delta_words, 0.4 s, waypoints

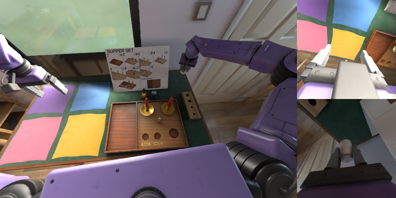R 248 466 539, 11 94 33, -94 -1 34, 37. L -437 365 264, 0 100 0, 99 0 14, 94. Base. Head -8 58. Camera 629, 0 85 53, 100 0 0

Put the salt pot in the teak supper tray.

R left 83 up 72 near 137 cw 13 close 8 L right 0 tipaway 0 B500500500
